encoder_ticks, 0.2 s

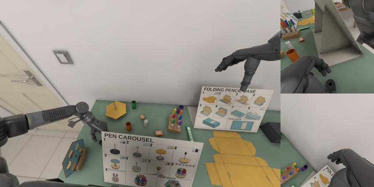R joints 88 70 -51 117 87 -92 30, 404 -300 459, 0 0 -100, 97 26 0, 96, tips 15 -12 123, 21 106 124, 4 106 125, -13 107 122, -28 104 102. L joints 54 62 -90 92 120 -66 -69, 270 265 54, -45 0 -89, -1 100 0, 45, tips 15 -17 124, 24 -77 126, 7 -77 125, -10 -40 66, -21 -39 59. Torso joints 397. Base. Head 5 46. Camera 71 7 690, 69 6 -72, 9 -100 0
3051,2847,1463,3376,3036,1007,2389,96,15,-12,123,21,106,124,4,106,125,-13,107,122,-28,104,102,2667,2756,1027,3096,3417,1296,1261,45,15,-17,124,24,-77,126,7,-77,125,-10,-40,66,-21,-39,59,397,0,0,2048,2105,2572

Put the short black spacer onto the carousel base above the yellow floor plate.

3051,2847,1463,3376,3036,1006,2389,96,15,-12,123,21,106,124,4,106,125,-13,107,122,-28,104,102,2645,2733,1023,3059,3417,1308,1235,45,15,-17,124,24,-77,126,7,-77,125,-10,-40,66,-21,-39,60,397,0,0,2048,2105,2571
